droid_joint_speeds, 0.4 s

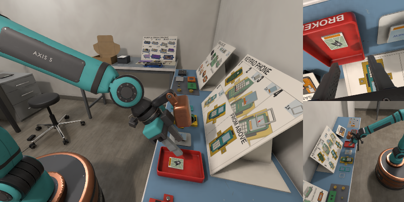R joints -27 -5 122 -19 24 26, 651 266 60, 63 17 -76, -27 96 0, 48. Camera 728 -37 380, -42 77 -48, 88 47 -2

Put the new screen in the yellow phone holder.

[-0.32, 0.11, -0.01, -0.66, -0.02, 0.87, 0.56]
